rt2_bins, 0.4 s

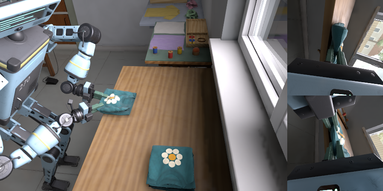R 482 -32 29, 60 77 -20, 31 0 95, 10. L 486 39 30, 95 -1 -30, 30 0 95, 11. Base. Camera 883 -862 798, -15 76 -63, 99 15 -6

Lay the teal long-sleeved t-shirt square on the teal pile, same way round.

0 134 128 151 128 153 128 241 133 129 152 128 151 128 240 128 128 128
